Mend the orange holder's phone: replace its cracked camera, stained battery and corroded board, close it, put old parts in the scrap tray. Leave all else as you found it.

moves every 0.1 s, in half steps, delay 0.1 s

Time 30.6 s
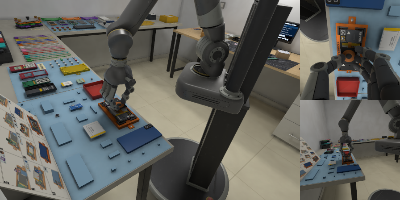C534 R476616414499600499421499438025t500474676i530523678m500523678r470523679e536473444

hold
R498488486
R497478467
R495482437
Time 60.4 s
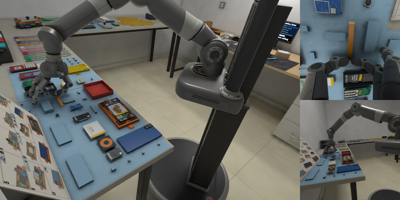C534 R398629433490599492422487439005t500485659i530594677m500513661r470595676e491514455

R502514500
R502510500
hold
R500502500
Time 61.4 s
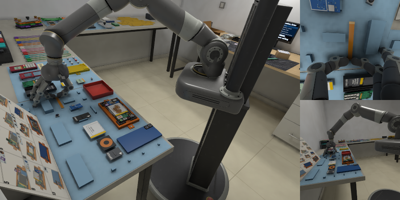C534 R398631433489599492422486439006t500484658i530595677m500513661r470595676e491515455

Rt500496501m500504500
hold
Rt500496501
hold
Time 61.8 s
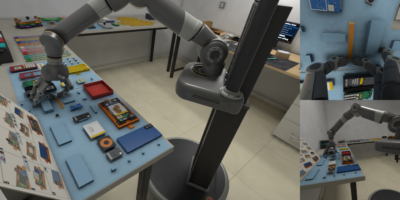C534 R398631433489599491422486439012t500482658i530595677m500517661r470595676e491515455

Rt500496501
hold
R500500500
R500498500
R500494500
R500488500
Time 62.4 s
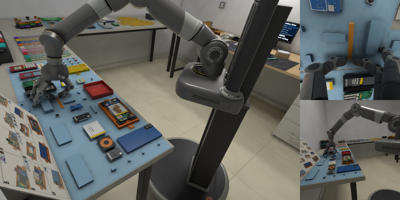C534 R398631433489599492422486439015t500479659i530595677m500517661r470595676e491514455

R500484500t500501500i500509496r500508496
R500484500t500502499i500517491m500500499r500517491
R506476499i500521487r500520488
R517460496t500502499i500518488r500516489
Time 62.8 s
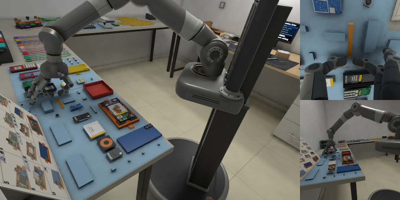C534 R399627433489599492422486439014t500480658i530610669m500517660r470610669e492512455

R542458490r500513490
R574472480503500496500t500501500i500509493r500510492
R593486473
R599494470503500496500i500504496
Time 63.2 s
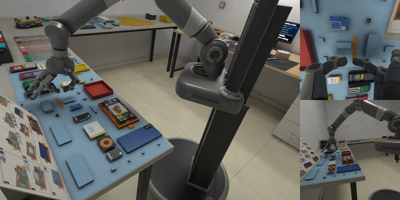C534 R413621429490599493422488439013t500481658i530623659m500517660r470623658e501499454

R601498470503500494500i500502498
R599500472503500494500r500501499
R599500472503500494500
R601500472503500494500
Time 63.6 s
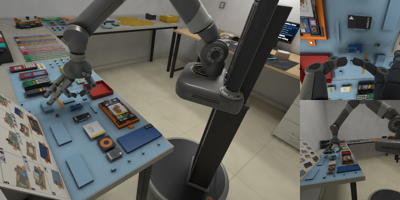C534 R435620422493600495422491438013t500481658i530624657m500517660r470624657e512488450

R601500472503500494500
R599500470503500494500
R599498472503500496500
R599500472503500496500
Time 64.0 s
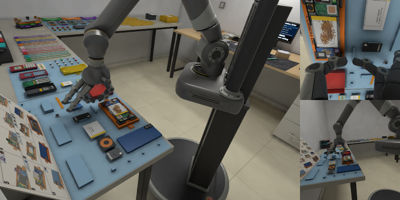C534 R457620415495600497421494438013t500481658i530625657m500517660r470625657e523480446

R599500472503500494500
R599500472503500494500
R597500471503500494500
R595502473503500494500
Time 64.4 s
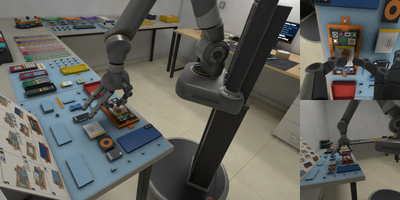C534 R478620408498600499421497438013t500481658i530625657m500517660r470625657e533475442

R580510477
R555520484503498496500
R530522490
R510522497500500498500
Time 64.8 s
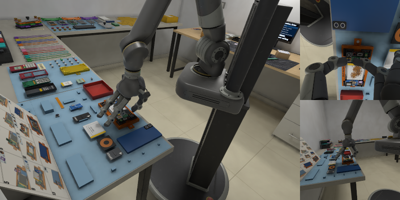C534 R491624404500600500422500438013t500481658i530625657m500517660r470625657e536474439

R502516500
R500510500
R500506500
hold
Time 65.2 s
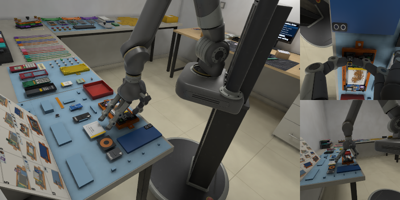C534 R492626404500600500422500438012t500481658i530625657m500516659r470625657e534475438

hold
hold
hold
hold
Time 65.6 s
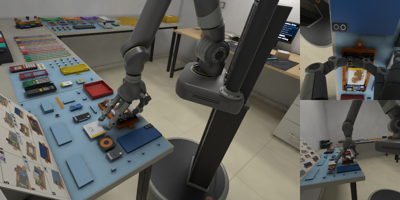C534 R492626404500600500421500438012t500481658i530625657m500516659r470625657e534475438

Rm500500501
Rt500505500m500496501
hold
Rt500505500m500496501
Rt500501499m500498499
Rt500504497i500495504m500493496r500495504
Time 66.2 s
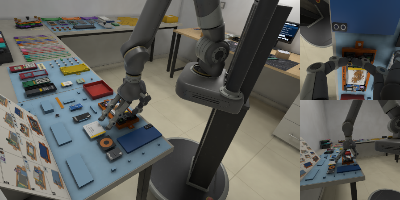C534 R492626404500600500421500438008t500483659i530625657m500514660r470625657e534475438

Rt500507495i500493506m500488493r500493506
R500500500t500508494i500493506m500486492r500493506
Rt500509494i500492506r500492506
R500496500i500492506r500492506
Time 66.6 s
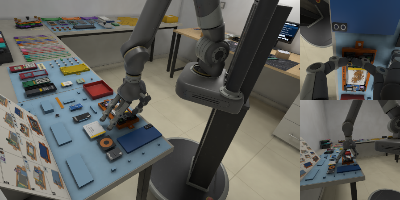C534 R492626404500600500421500438008t500483658i530618663m500514660r470618662e534475438

R500490500t500509495i500492506r500492506
R500482500i500492505r500492505
R500474500i500492505r500492505
R500476500i500492505r500492505
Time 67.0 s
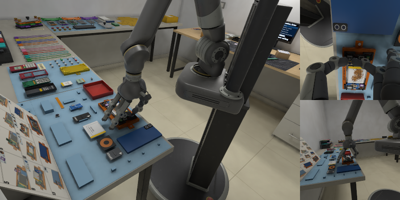C534 R492624404500600500422500438008t500483658i530608670m500514660r470608670e537473439

R500488500i500492505r500492505
hold
hold
R493488509
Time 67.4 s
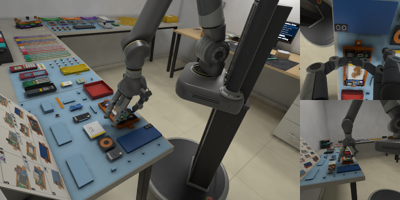C534 R492621404500600500422500438007t500483658i530599675m500514660r470600675e538472440

R481480522
R460482541500504500500
R441490558500510500500
R430496567500510500500
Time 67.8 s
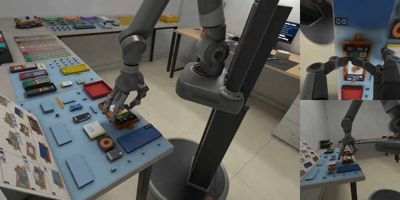C534 R486618411500600500420500440007t500483658i530599675m500514660r470599675e538472443

R430500569500508500500
R430500569500508500500
R429500571500508500500
R429500571502508502500
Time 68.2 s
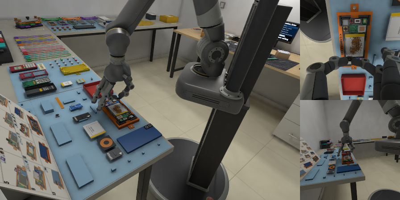C534 R470617426501600500416500445007t500483658i530599675m500514660r470599675e531475449

R430500569502510502500
R432506565500510500500
R437514562500508500500
R455526546502506502500
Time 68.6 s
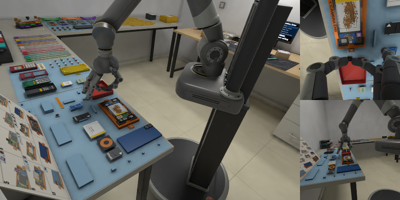C534 R455618441501600500413500451007t500483658i530599675m500514660r470599675e522480455

R476536525
R491534509
R498528502
R500518500
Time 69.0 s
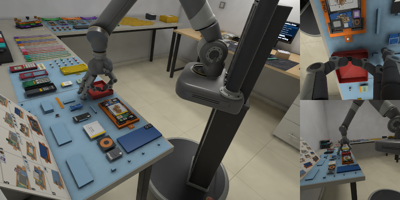C534 R450625446500600500412500453007t500483658i530599675m500514660r470599675e517484456

R502512500
R502506500
hold
hold
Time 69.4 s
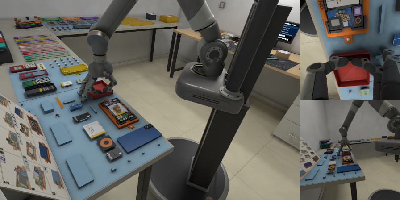C534 R451628446500600500412500453007t500483658i530599675m500514660r470599675e516485456

Rt500507496i500500499m500489495
R500500500t500502499i500500499m500496499
R500498500t500499500i500501500m500501500
R500494500t500498500i500501500m500502500
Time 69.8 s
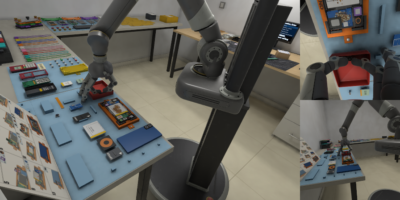C534 R451628446500600500412500453008t500483659i530599675m500514660r470599675e516485456

R500488500t500496500m500504500
R500482500t500495500i500508496m500505500r500508495
R500476500i500515491r500515491
R498474498i500513491r500516490
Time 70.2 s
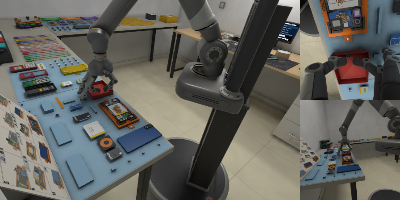C534 R451624446500600500412500453016t500479659i530607671m500518660r470606671e518483456

R490472486500510500500i500508494r500514490
R482474473500524500500t500500499i500512490r500509492
R471484462500548500500i500514489r500508493
R464494453502570502500r500506494
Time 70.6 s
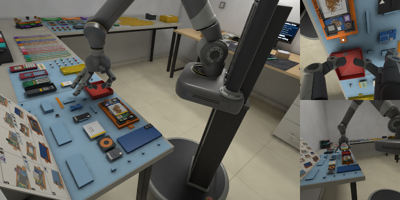C534 R447619441499600500404500471018t500478658i530617664m500519660r470620661e519483452

R459498446501578504500i500508493r500504496
R456498439501580504500
R456500437501580504500
R454500437503580505500r500501500
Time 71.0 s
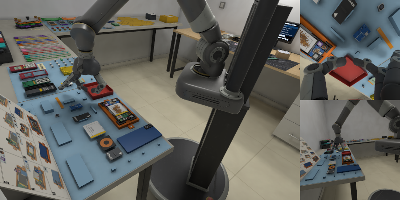C534 R437619429498600503405497531018t500478658i530623659m500519660r470624657e514487440

R454500437503580505500r500500501e482534429
R454500439501580504500r500500501
R456500439501580504500
R456500439501578504500
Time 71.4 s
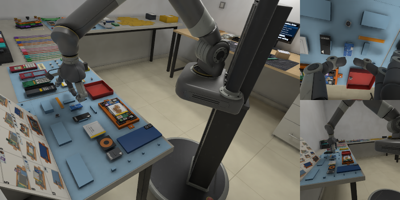C534 R427619415499600506441495581018t500478658i530623659m500519660r470624657e509496425

R456502439501578504500
R457504443501578504500r500501499
R463510450501570504500
R469518459501558504500
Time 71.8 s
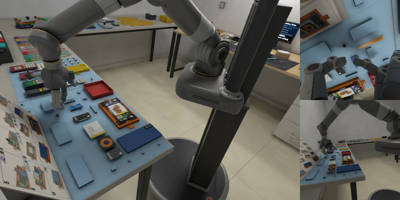C534 R417620403501600508495492600018t500478658i530623659m500519660r470623658e504507414

R481526475502534502500r500502498
R490530486
R496520497
R500510502
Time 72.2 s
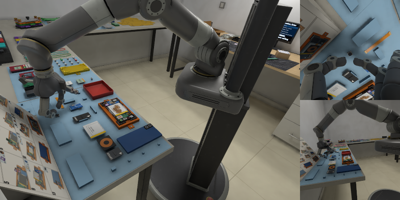C534 R414625399501600509510491599018t500478658i530623659m500519660r470623659e501514410

Rr500503497
R500500500
hold
hold
R500510502
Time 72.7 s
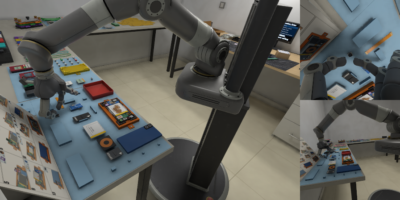C534 R414625399501600508510492599018t500478658i530623659m500519660r470622659e501514410

R499520504
R499524504
R500520502
R500516502
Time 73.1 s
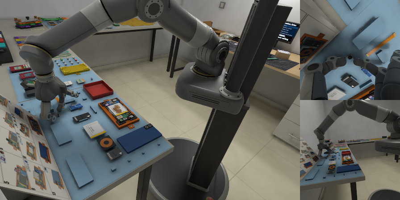C534 R414630400501600508510492599018t500478658i530623659m500519660r470622659e500516410

R500510502
hold
hold
R500500500
hold
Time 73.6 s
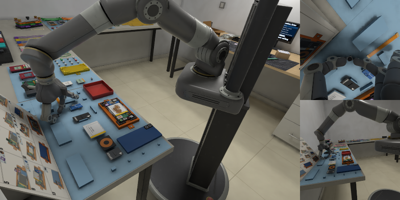C534 R414631400501600508510492599018t500478658i530623659m500519660r470622659e500517410

Rt500504500i500502498m500496500r500502498
Rt500505500m500495500
hold
Rt500504500m500495500
Rt500503500m500495500
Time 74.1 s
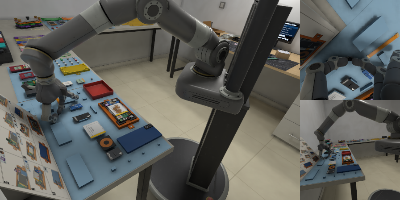C534 R414631400501600508510492599008t500483658i530622659m500514660r470621660e500517410

Rt500499500m500499500
Rt500501498i500501499m500496497r500502498
Rt500503497i500497502m500493495r500498501
Rt500505497i500493505m500491495r500494505
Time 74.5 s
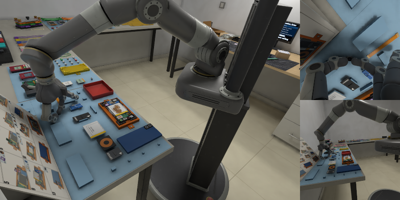C534 R414631400501600508510492599008t500482658i530620661m500513660r470619662e500517410

R500496500i500492506r500493505
R500494500t500506497i500495504r500494504
R500488500t500507497i500498501r500496503
R500484500r500499500
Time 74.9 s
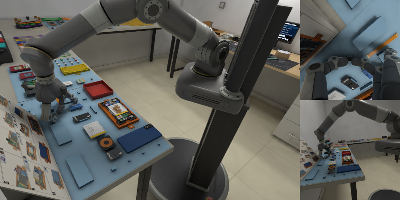C534 R414630400501600508510492599008t500482658i530609670m500513660r470607671e500516410

R500476500i500499500r500501499
R502474500i500495503m500490495
R502482500i500493504r500495503
R500492500
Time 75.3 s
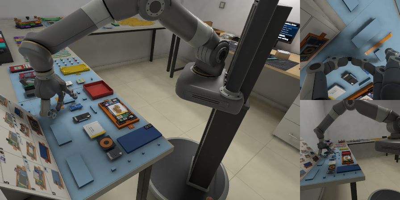C534 R414625400501600508510492599008t500483658i530605672m500513660r470607671e501514411

Ri500495502
Ri500496502r500497501
R502498502i500496502r500498501
R508484501i500495502r500498501
R518472503500496500500r500496502
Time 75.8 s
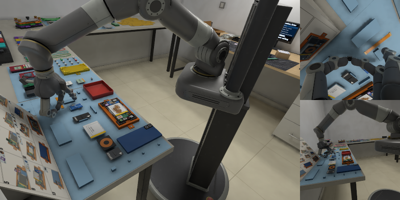C534 R414625400501600508510492599008t500483658i530598675m500513660r470601674e502513411

R538472503500472500500i500497501r500497501
R556480504502444498500
R574488504505428497500r500498501
R584496504505424497500r500497501
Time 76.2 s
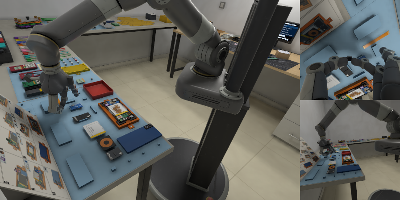C534 R424620401499600509481491598008t500483658i530595676m500513660r470598675e510501413

R588498504504424499500
R590498507504424499500
R590500507505424497500
R588500506505424497500
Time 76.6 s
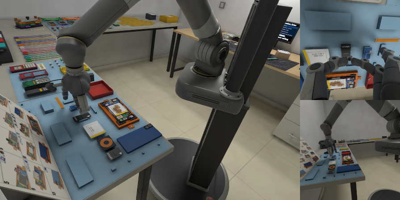C534 R443619401493599510430488570008t500483658i530595676m500513660r470595676e522487419

R588500508505424497500
R590498509505426497500
R590498507505426497500
R588500506505424497500
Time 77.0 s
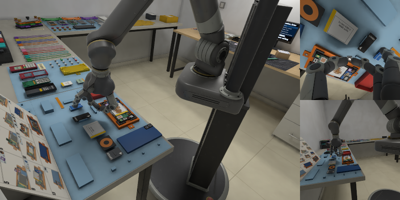C534 R463619402489599508403488519008t500483658i530595676m500513660r470595676e533478426

R588500508505424497500
R586500508505426497500
R576502507505428497500
R564506505503434496500
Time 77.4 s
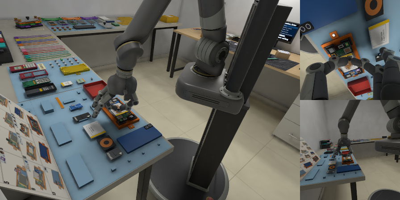C534 R482619404486599505408489462008t500483658i530595676m500513660r470595676e543472433

R546514504502458498500
R532522502500482498500
R516522500
R504518501
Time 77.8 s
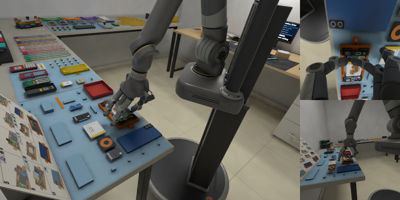C534 R491623404487599502422491438008t500483658i530595676m500513660r470595676e543472434

hold
hold
hold
R500504500
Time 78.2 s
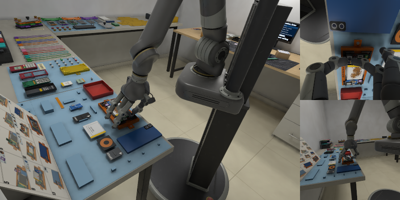C534 R491625404487599502422491438008t500483658i530595676m500513660r470595676e542472433

R500508500
R500508502
R500506502
R502504500
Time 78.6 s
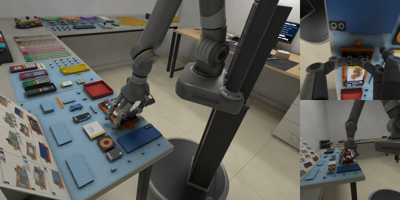C534 R491626404487599502422491438008t500483658i530595676m500513660r470595676e541473432

R504502499
R506502499
R506502499500500498500
hold
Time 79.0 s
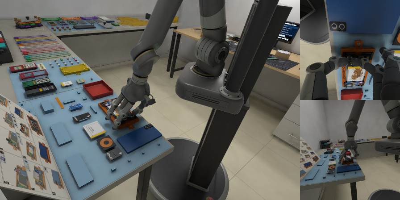C534 R492626404488599502422491438008t500483658i530595676m500514661r470595676e541473432

hold
R502502500t500505497m500492496
R502504500t500502499m500497499
R502502500t500499500m500501500
